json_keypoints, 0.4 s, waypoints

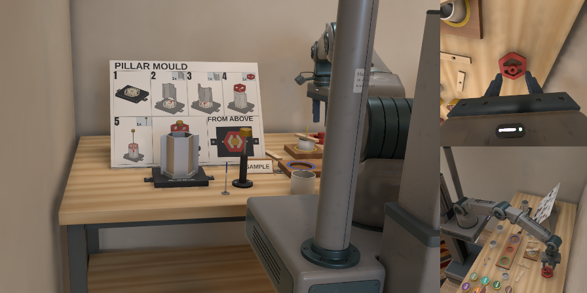R 752 -187 891, 2 -8 -100, 97 26 0, 50. Base. Camera -692 461 1239, 94 -20 -28, -20 -98 4
{"arm": {"points": [749.5, -177.9, 1010.5, 718.7, -196.4, 890.8, 785.9, -178.4, 891.0]}, "base": [0.0, 0.0, 0.000]}

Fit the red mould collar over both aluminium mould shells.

{"arm": {"points": [748.6, -178.7, 999.5, 718.0, -196.6, 879.6, 785.4, -179.3, 880.1]}, "base": [-0.1, 0.0, 0.000]}
